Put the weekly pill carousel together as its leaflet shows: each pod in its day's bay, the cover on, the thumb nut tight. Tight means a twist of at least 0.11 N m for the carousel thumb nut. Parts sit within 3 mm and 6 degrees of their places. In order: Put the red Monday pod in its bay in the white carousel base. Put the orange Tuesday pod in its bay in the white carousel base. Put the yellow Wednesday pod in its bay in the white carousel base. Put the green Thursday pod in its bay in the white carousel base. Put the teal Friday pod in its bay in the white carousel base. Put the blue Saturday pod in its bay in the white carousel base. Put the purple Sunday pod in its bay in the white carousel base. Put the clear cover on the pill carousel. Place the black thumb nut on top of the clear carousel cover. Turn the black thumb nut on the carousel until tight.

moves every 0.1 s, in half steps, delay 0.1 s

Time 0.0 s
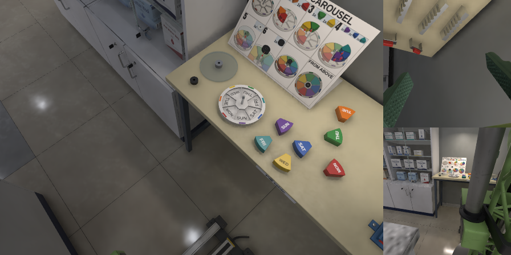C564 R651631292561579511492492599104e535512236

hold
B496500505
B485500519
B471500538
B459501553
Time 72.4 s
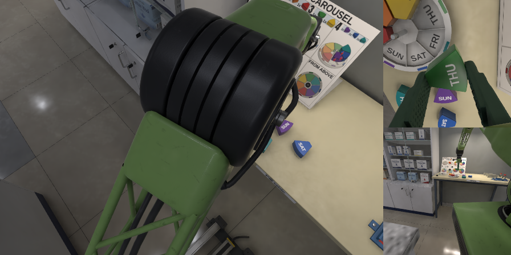C564 R560678370500600499568501574047e509555287

R438512544502468500500
R463522524502482500500
R487518510500492502500
hold
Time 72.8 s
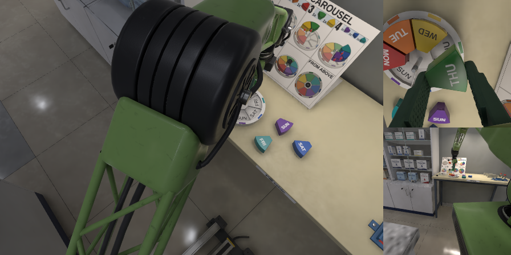C564 R548681379500600500551500586047e501557293

hold
hold
R500512498502498498500
R499522496506498497500
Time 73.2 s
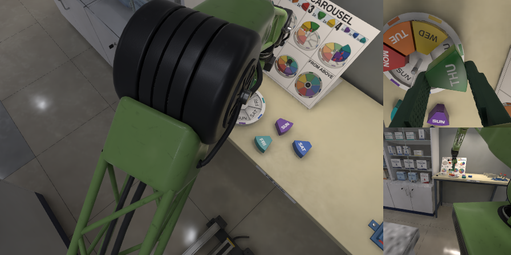C564 R549682379500600500550500587047e501557293

R497534496508498497500
R500540498507500495500
R500542500507500495500
R500538498507500495500
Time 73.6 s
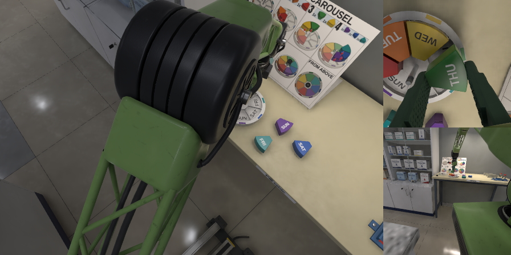C564 R548689378503600505550495587047e501558293

R500528498
R498520500
R500510500
R499504496
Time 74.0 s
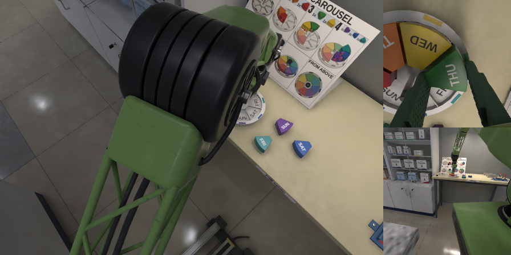C564 R548695378505600507549491587047e502559294

R497502494
R497504496496500503500
R500508500491500505500
R500512500487500508500
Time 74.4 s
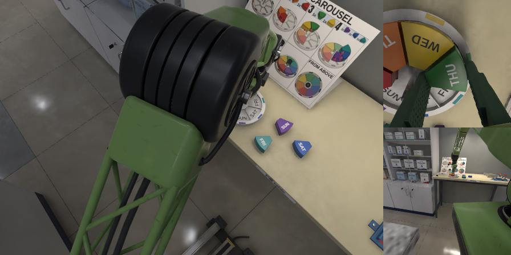C564 R548695377504600506549493587047e502559294

R500508500491500505500
R500502500496500503500
hold
hold
R500502500500500500515
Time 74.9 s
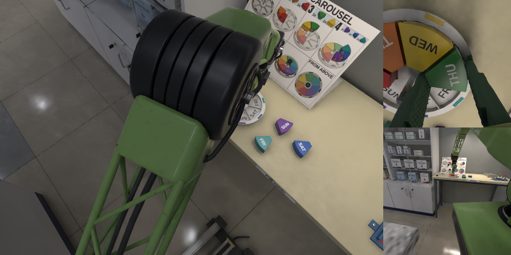C564 R548697377500600500550500587047e503563297

R500502500500500500507
hold
hold
hold
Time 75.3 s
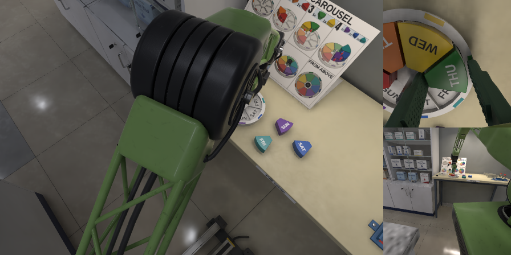C564 R548697377500600500550500587054e503564297

hold
R500478500
R500454500
R500422500
R501406496499502496500
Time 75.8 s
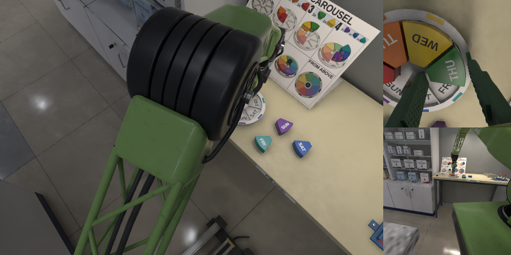C564 R548692377500600500550499587054e502561295

R511404478504510483500
R520422459507516469500
R528456445512520460500
R530486441518518461500
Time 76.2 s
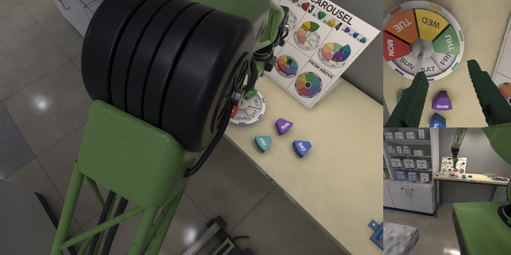C564 R550674373512599503555491583054e496547286

R528506443524514468500
R524510446529510478500
R517510451529508488500
R513510454528506496500
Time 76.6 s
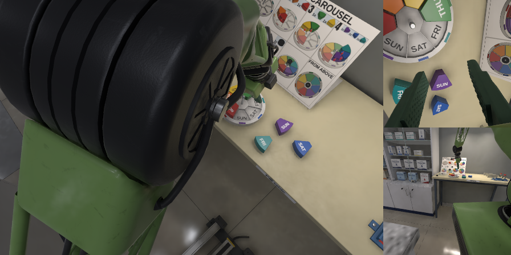C564 R557673360537591519558462572054e493534274

R510510458529504502510
R510512458528504510500
R508510460526502514500
R509508462525502517500
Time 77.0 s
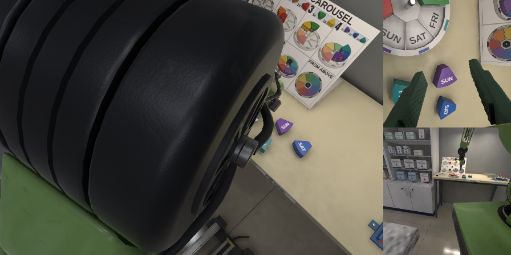C564 R559675352535587534561451562063e496531268

R505508465523502517500
R502510469519502519500
R500510470515502522500
R501510467516502524500
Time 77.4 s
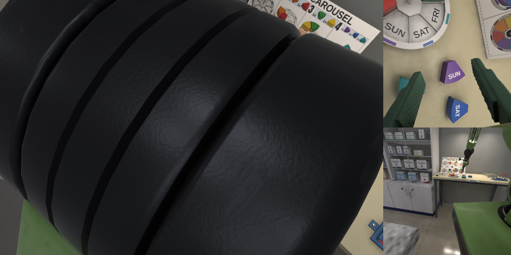C564 R560676345526584548568449552064e502529261

R503510465516502528500
R503510463515500532500
R502510457514500538500
R501512453512500543500
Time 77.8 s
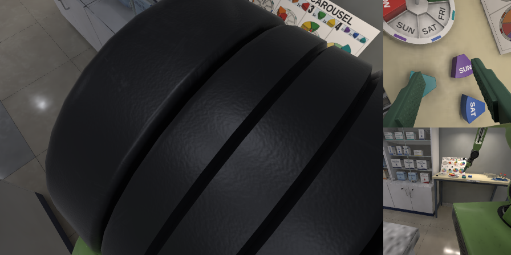C564 R560678338510582557578458546064e511530255

R497520454508500551500
R495526452504498556500
R491534469499496547500
R487540494498496531500
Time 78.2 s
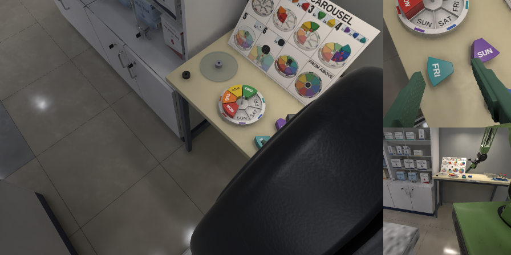C564 R560682328482577562589486544064e524535249

R487530508498498516500
hold
hold
R500502502
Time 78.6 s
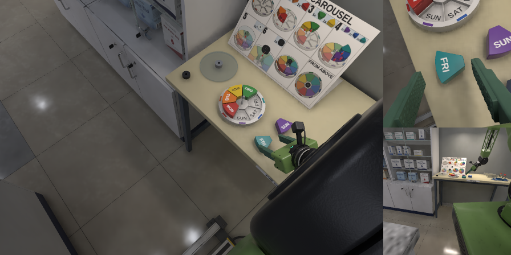C564 R558687327470574560589499545064e531541251

hold
R500500500
R499506504
R493522519
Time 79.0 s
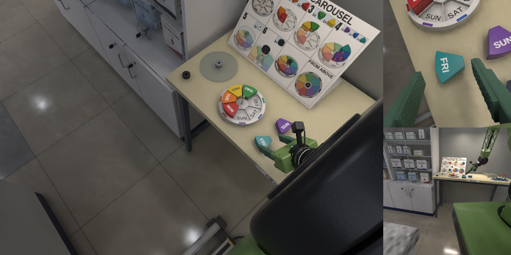C564 R558688327470574560589499545064e531542251

R488536530498502502500
R487538532
R490530526500502500500
R492520517
